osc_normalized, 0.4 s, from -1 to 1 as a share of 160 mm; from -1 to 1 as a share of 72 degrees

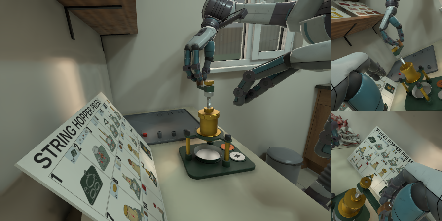R 602 -108 292, -1 -1 -100, 85 52 -1, 12, tips 22 40 153, 34 71 154, 9 74 154. L 535 192 235, 26 -36 -90, -51 73 -45, 119, tips 21 14 152, 30 -130 154, 6 -130 154. Base. Camera 742 435 344, -1 -95 -30, -100 4 -7

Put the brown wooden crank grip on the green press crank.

[0.000, 0.000, 0.000, 0.000, 0.000, 0.000, 0.76, -0.008, -0.090, 0.025, 0.010, 0.048, 0.015, 0.006, 0.045, 0.015, 0.000, 0.000, 0.000, 0.000, 0.000, 0.000, -1.00, 0.000, 0.000, 0.000, 0.000, 0.000, 0.000, 0.000, 0.000, 0.000, 0.000, 0.000, 0.000]
